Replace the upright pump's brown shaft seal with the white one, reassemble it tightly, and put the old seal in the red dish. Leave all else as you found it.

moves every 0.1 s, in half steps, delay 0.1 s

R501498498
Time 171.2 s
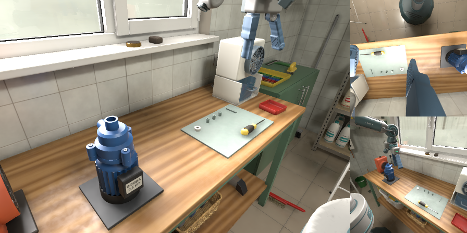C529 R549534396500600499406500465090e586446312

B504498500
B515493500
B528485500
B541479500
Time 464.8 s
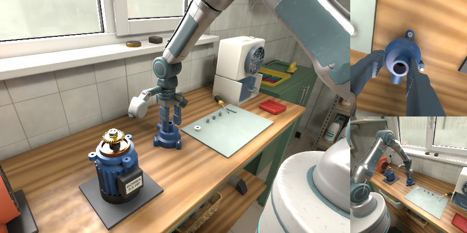C529 R493616426500600500427500431049e541480383

R500444494
R497420488
R493406483
R487402469
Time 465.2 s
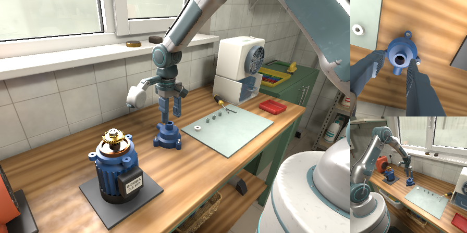C529 R492601424499600500427500431049e546472377

R478406454
R469416438
R464426427
R460436420
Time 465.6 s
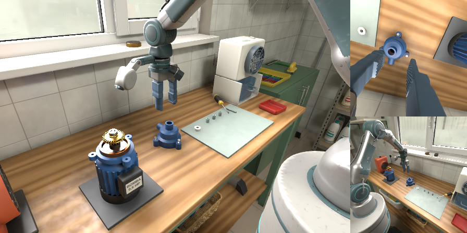C529 R486586414500600500427500431049e549466369

R458444414
R454456409
R453464405500500500500
R451474404
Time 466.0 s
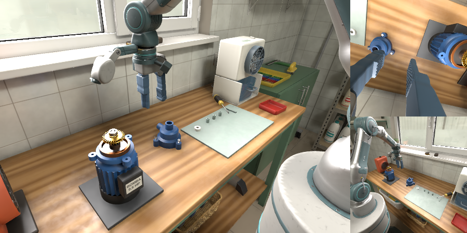C529 R476575394500600501427501431049e549461356

R450480402
R450490402
R450494402
R455498411
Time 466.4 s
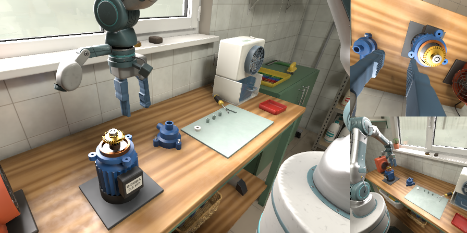C529 R466572376501600501427501431049e546461350

R463500423
R475500445
R485498465
R495496483
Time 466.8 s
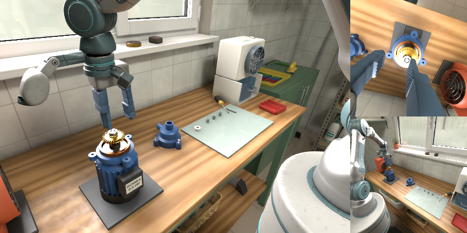C529 R458573361501600501427501431049e541463343

hold
hold
hold
R500504500498500501484
R500510500
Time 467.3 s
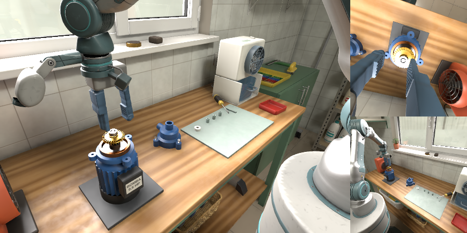C529 R458573361500600500427501431049e541463343

R500520500
R502528499
R504526499
R504518501
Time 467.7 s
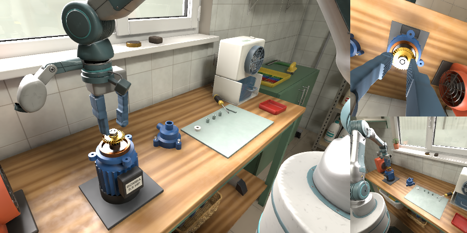C529 R457577361500600500427500431033e539465344

R504510501
R504506501
hold
hold
